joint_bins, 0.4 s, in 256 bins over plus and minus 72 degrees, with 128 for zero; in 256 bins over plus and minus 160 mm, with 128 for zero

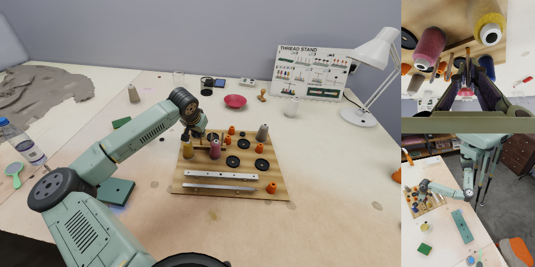R joints -51 81 79 111 105 77 157, 784 -97 844, 38 -28 -88, 59 81 0, 8. Torso joints 610. Base. Camera 238 -12 1346, 73 -11 -67, -15 -99 0

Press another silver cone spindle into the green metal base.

116 131 124 131 125 132 124 0 128 128 128 128
